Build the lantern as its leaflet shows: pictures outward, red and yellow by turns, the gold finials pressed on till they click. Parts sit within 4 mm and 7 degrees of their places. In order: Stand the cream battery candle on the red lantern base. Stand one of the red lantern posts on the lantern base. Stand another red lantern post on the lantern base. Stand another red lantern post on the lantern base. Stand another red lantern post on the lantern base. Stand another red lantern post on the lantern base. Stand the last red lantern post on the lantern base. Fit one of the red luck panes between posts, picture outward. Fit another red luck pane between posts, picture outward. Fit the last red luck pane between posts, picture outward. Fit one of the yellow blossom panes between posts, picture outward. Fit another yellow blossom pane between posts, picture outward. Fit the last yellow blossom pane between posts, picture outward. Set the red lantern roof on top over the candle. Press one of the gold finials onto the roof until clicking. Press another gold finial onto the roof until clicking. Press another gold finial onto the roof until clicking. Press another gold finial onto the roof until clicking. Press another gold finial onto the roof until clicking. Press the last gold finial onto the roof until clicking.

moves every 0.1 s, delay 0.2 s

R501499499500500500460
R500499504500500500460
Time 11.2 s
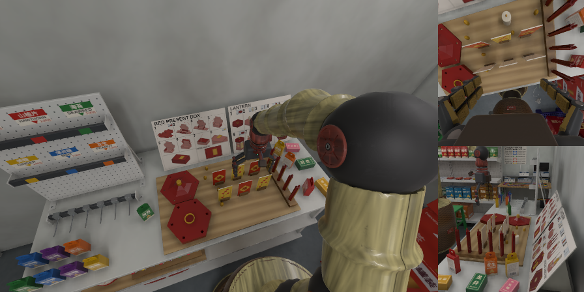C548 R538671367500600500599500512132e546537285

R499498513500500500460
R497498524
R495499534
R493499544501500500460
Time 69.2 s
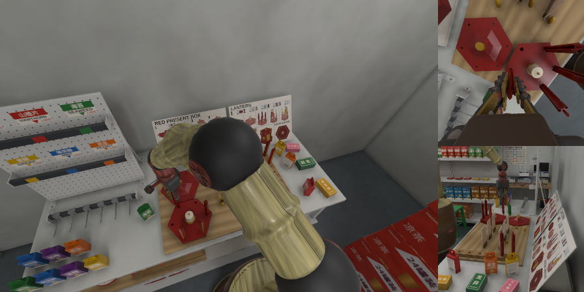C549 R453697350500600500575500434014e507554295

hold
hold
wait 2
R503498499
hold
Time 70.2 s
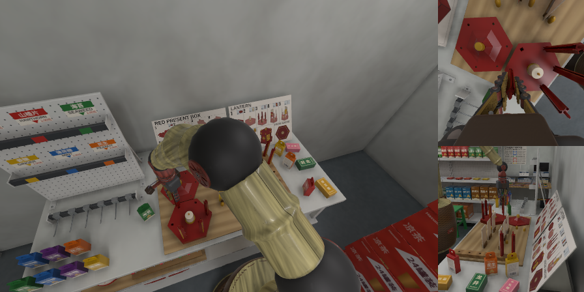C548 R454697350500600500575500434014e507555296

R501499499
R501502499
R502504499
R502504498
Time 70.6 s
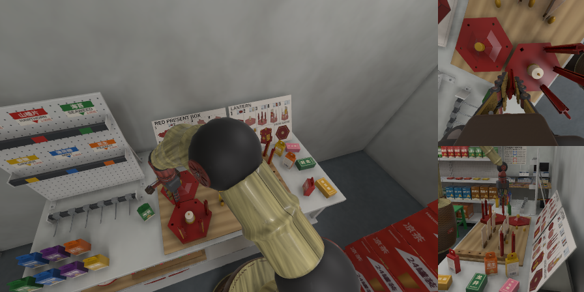C548 R454698350500600500575500434014e507555296

R501504498
R501504499
R501504499
R502504499
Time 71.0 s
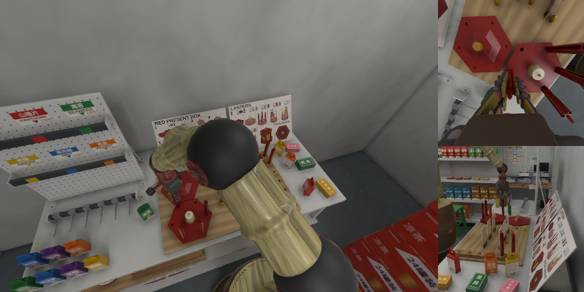C548 R454700350500600500575500434014e506556297

R501503499
R501503500
R501503499
R501502499
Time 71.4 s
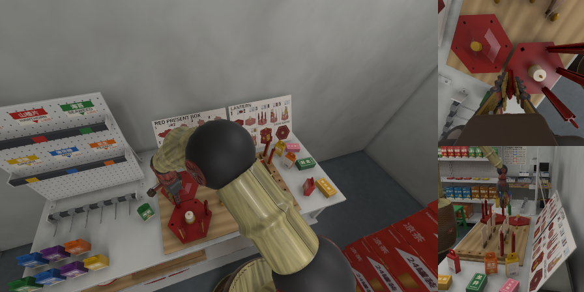C548 R454703350500600500575500434014e505557298

R501500499
hold
hold
R502500499500500500520
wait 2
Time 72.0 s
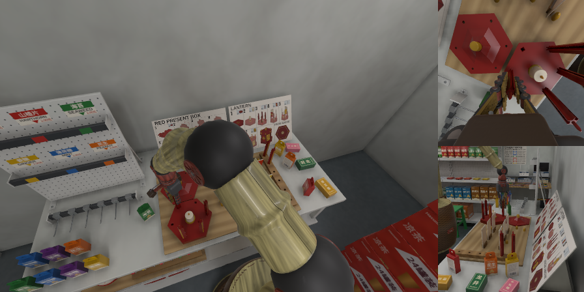C548 R454703350500600500575500434014e504558298

hold
R501499499
hold
hold
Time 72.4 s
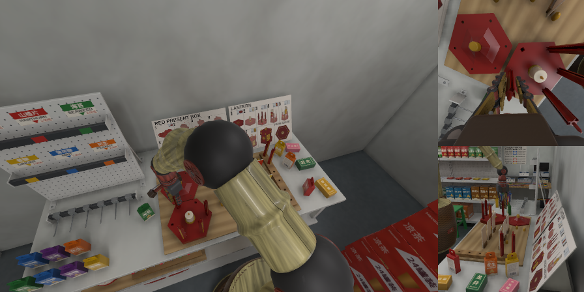C548 R454704350500600500575499434031e504558298

hold
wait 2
R501489499
R501478499
R501465499
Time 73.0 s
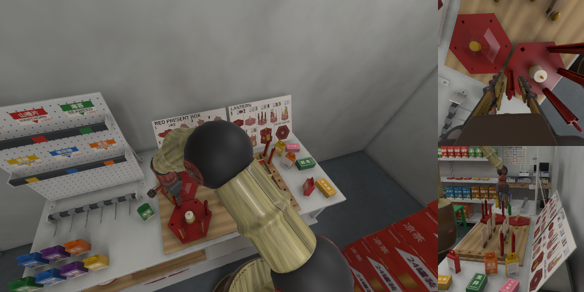C548 R454703350501600500575499434034e505557298

R502455500
R506447503
R514445507500502500507
R530458516500503500500
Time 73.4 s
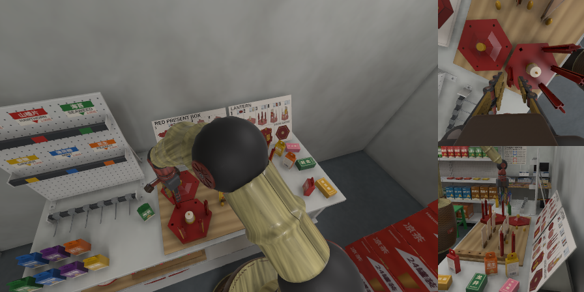C548 R454688350500600500575500434034e512549291

R545473524499504500500
R554487529499505499500
R556494531500506499500
R556498530500507499500
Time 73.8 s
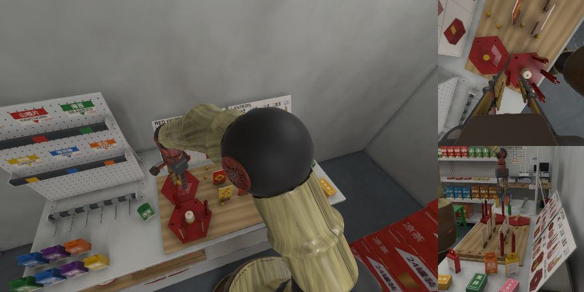C548 R468672358499600500572500430041e523544290

R556498529500507499500
R556499529501507499500
R557499529501507499500
R557499530500508499500
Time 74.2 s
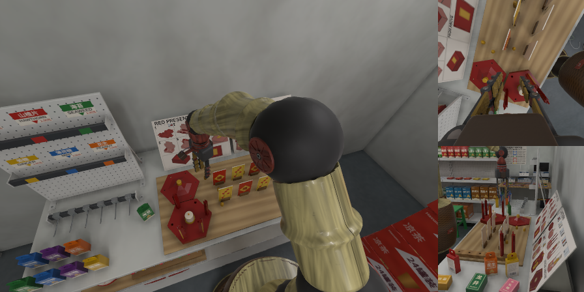C549 R491671371499600499564500423041e531543293

R557499531500508499500
R557500530501508499500
R557500529501508499500
R557499529501508499500
